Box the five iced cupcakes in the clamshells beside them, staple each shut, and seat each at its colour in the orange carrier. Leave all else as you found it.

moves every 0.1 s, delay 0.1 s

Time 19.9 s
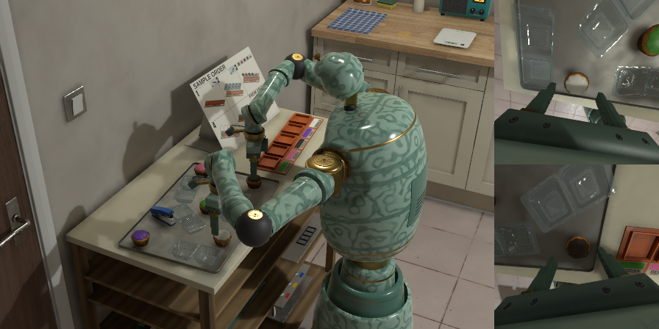C532 R502803729500600500508500600076e539731789 L476802651500600500543500590076e501751583

R499510503 L501510500
R498519505 L500519500
R498522504 L500521501
R500520501 L500519501501500500500
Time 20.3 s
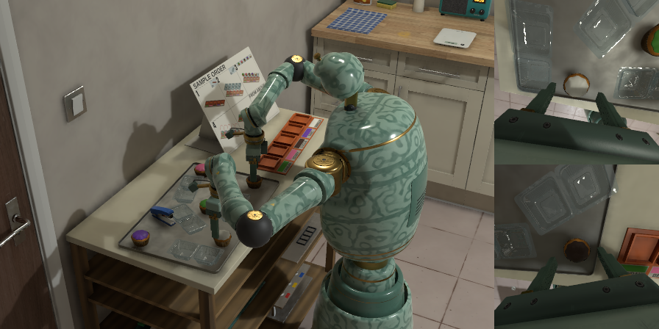C532 R502807730500600500508500600076e539734790 L476806650500600499543501590076e501752583

R501514500 L501514500
R501509500 L501508499
R500504500 L501503500
hold
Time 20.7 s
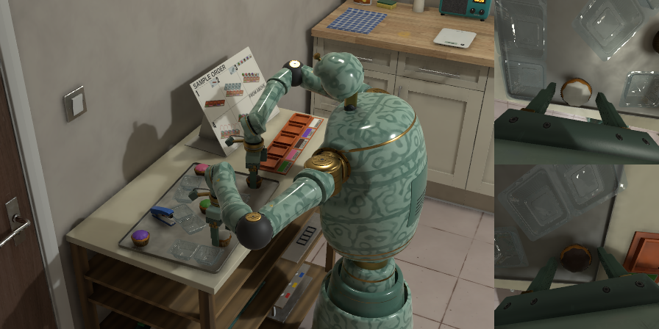C532 R502813730500600500508500600076e538739790 L476813651500600500543500590076e501753582

L500500500
R501500500501501500479 L500500500500500500479
hold
R500500500500500500500
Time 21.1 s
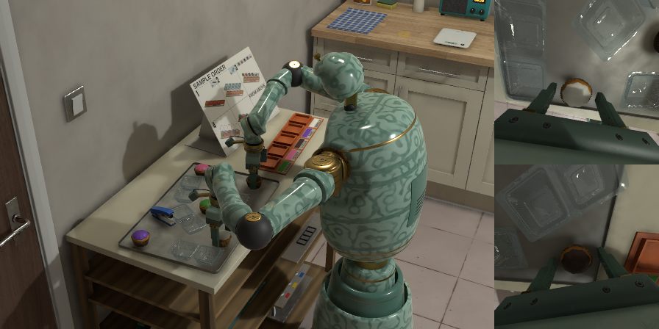C532 R502814730500600500508500600064e538739790 L476813651500600500543500590058e501754582

hold
hold
hold
R501499500500500500497 L501499500500500500497
R501499500500500500497
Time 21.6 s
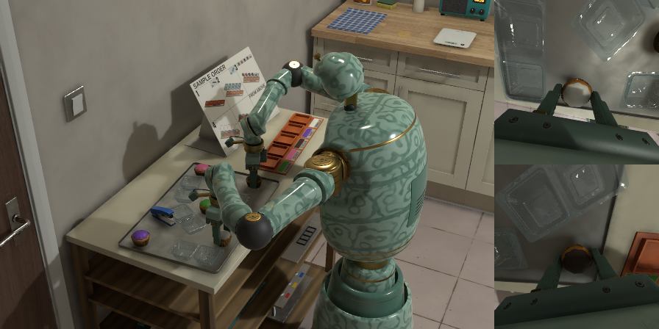C532 R501814730500600500508500600055e538739789 L476813651500600500543500590055e501754582

hold
hold
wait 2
R500488500 L500486499
R498478499500502500500 L497474501500499500500
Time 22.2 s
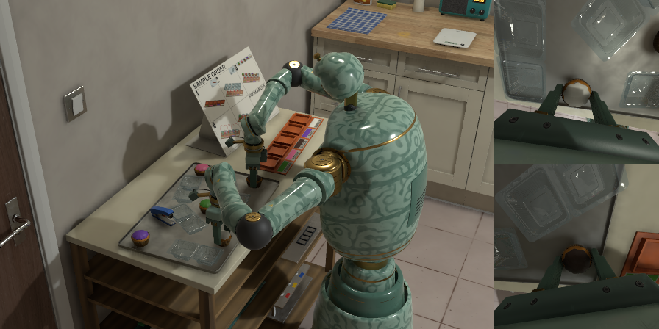C532 R502814730500600500508500600052e538739790 L476813651500600500543500590052e501754582

R486475496500509501497 L483475512500495500500
R472480493500518501496 L466484524500490500500
R458489490500526500490 L453493532500486500500
R455496489500529501500 L453497533500486500500
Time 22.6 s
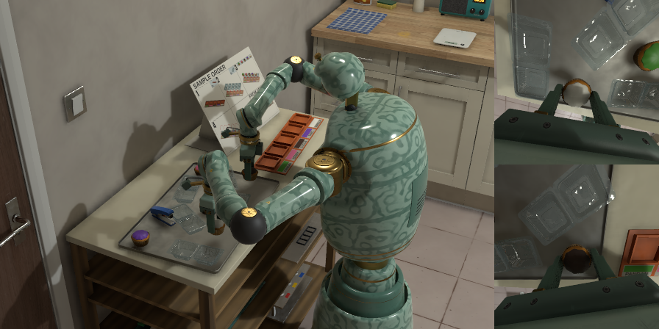C532 R496805729500600500522500598051e537733786 L469804655500600500536500593052e495752588

R472498493500519501504 L471499521500491500500
R491499498500507501500 L491499507500497501500
hold
hold
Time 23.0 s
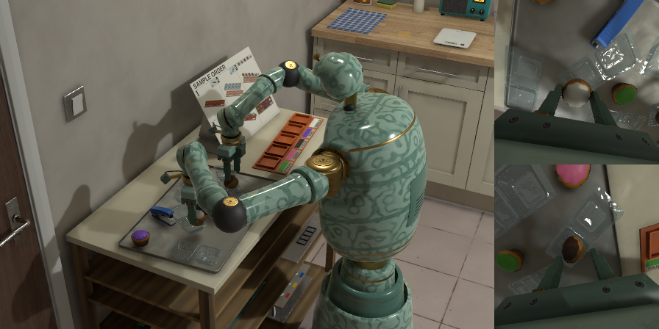C532 R484804726501600500547499588052e533733776 L456804664501600500524500597052e486752598

hold
R500496500500500500514 L493504507500498500500
R500493499500499500500 L487509512500496500500
R496494498500491500500 L489515511500496500500
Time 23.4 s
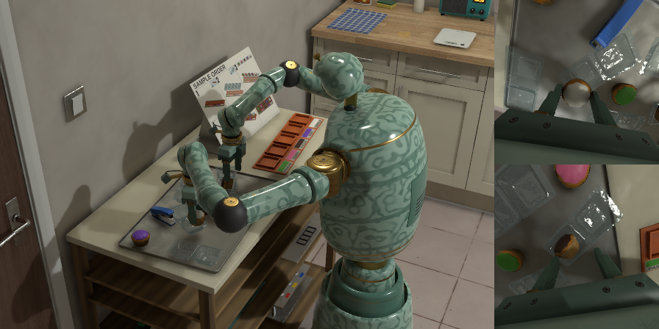C532 R484804726500600500547500588066e533733776 L455804665500600500523500597052e485753599

R491498497500482500500 L494518505
R487500495500473500500 L499515501
R485501494500468500500 L500509500501500500512
R488507495500475500500 L500504500
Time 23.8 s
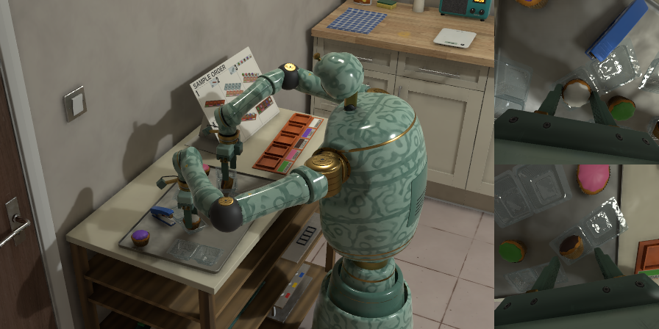C532 R480802725500600500525500597066e532736774 L452811668500600500519500598052e483755603

R493515497500486500500 L500501500
R498518499500494501500
R500518500
R500514500
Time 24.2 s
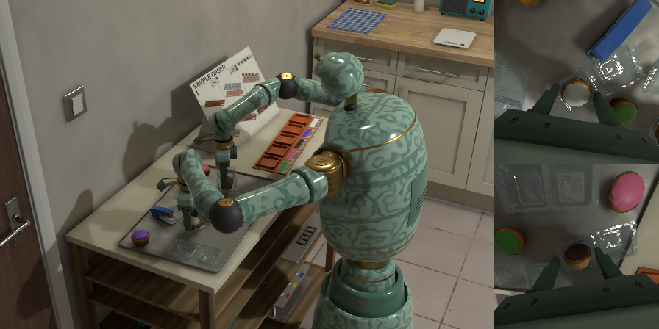C532 R477808723500600500500500600066e530742771 L452812668500600500519500598064e483756602

R500509500
R501504500500500500500
R501501500
hold
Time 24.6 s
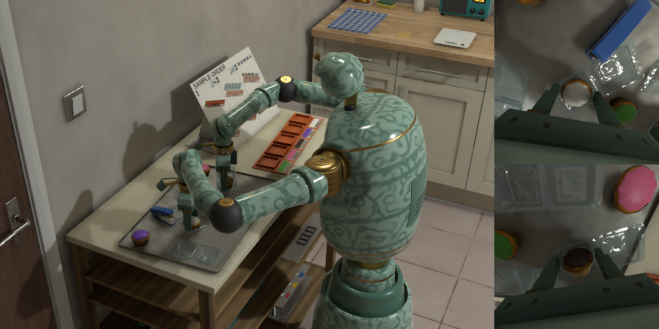C532 R476812724500600500500500600066e529745771 L452812668500600500519500598064e483756602

hold
R501501500500500500491
R502501500500500500488
hold
hold
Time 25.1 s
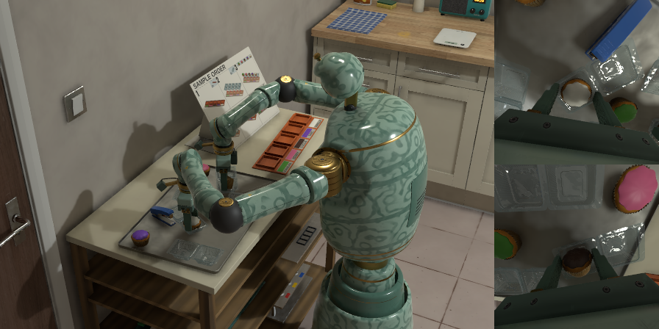C532 R477812724500600500500500600055e529745772 L452812668500600500519500598064e483756602

R501501500500500500495
hold
hold
hold
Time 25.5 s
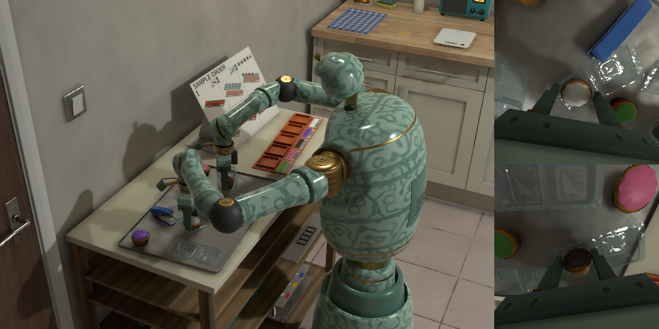C532 R477812724500600500500500600052e529745772 L452812668500600500519500598064e483756602

hold
R501500500
R501496500
R501491500
R500486500
R500486500
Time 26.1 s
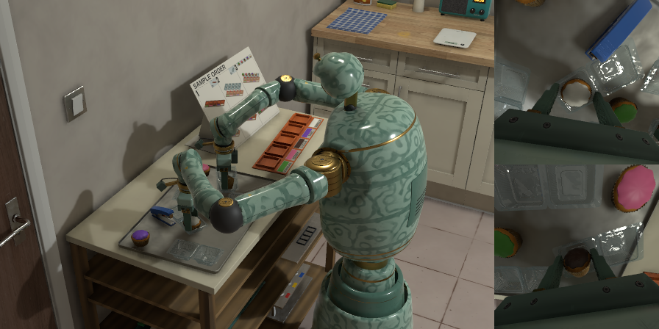C532 R477810724500600500500500600051e530744772 L452812668500600500519500598064e483756602

R501487501
R501488500
R500492500
hold
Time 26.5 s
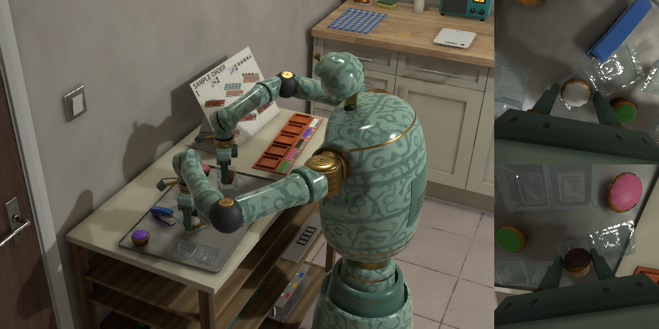C532 R477805724500600500500500600051e530741772 L452812668500600500519500598064e483756602

R501499500
hold
hold
R504499501500501503500 L501493500
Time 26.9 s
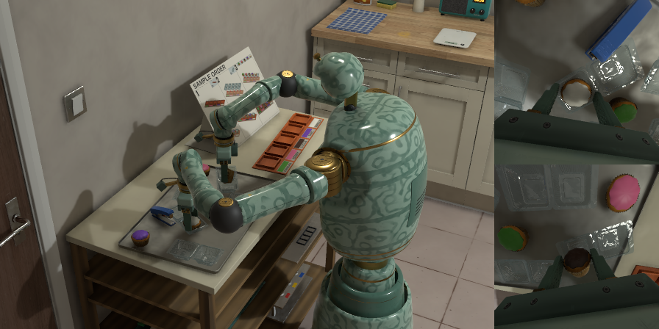C532 R477804724500600500500500600051e530740772 L452812668500600500519500598064e483756602

R511497503500502508500 L501482501
R517496504501502513500 L506475512
R520496504501502514500 L513478529499501500500
R520498504500502514500 L518486541499503500500
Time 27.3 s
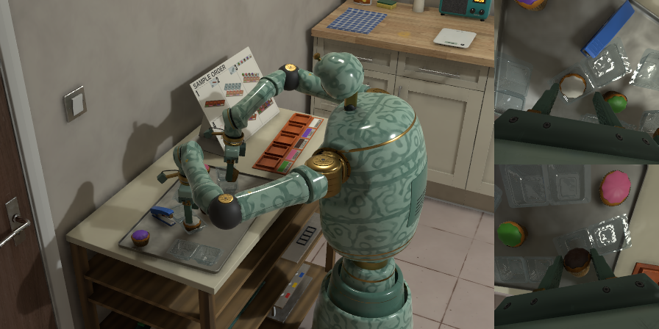C532 R482803725486599501502499600051e533737779 L453805671500600501519499598064e483753603

R519499505500502515500 L519494547500503500512
R519500505501502516500 L517498541500502500500
R520500504501502515500 L514499531500502500500
R519501504501503515500 L508500518
